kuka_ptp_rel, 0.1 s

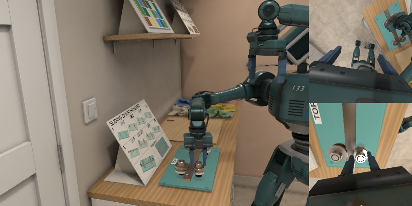R joints 81 16 -80 75 -100 95 -7, 525 -53 77, 0 1 -100, -90 43 1, 38. L joints 156 25 -123 83 -35 102 -135, 389 148 434, 0 0 -100, 0 -100 0, 110. Torso joints 382. Base. Camera 1065 803 570, -38 -90 -23, -92 40 -5

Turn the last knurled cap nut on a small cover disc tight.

R: PTP_REL {A1 0.18, A2 0.37, A3 -0.27, A4 0.21, A5 0.57, A6 -0.55, A7 -11.37}
